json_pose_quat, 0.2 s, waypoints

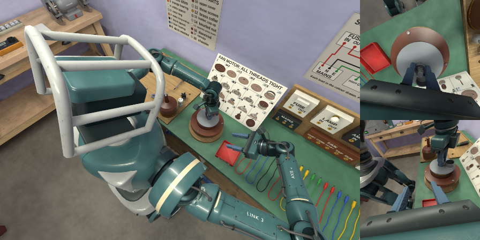R 372 -230 212, -17 85 -50, 98 19 -1, 55. L 452 -43 138, 0 0 -100, 56 83 0, 26. Base. Camera -10 -288 928, 36 37 -85, 67 -74 -3
{"right": {"position": [0.372, -0.230, 0.212], "rotation": [0.388, -0.553, -0.667, -0.315], "gripper": 0.055}, "left": {"position": [0.452, -0.043, 0.138], "rotation": [0.002, -0.292, -0.957, 0.000], "gripper": 0.026}, "base": [0.000, 0.000, 0.000]}

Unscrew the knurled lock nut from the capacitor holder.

{"left": {"rotation": [0.002, -0.056, -0.998, 0.001], "gripper": 0.019}}
